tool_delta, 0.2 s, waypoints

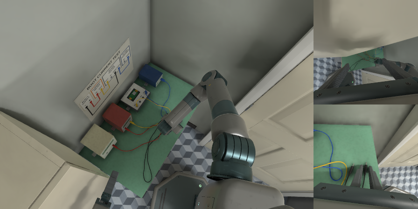R 176 1293 427, 40 82 42, 72 0 -69, 22. L -154 831 9, 8 76 64, 37 -62 69, 128. Base. Camera 1311, 2 92 38, 100 -3 0

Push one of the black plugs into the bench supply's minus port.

R500500500500500500481 L500500500 B500500500
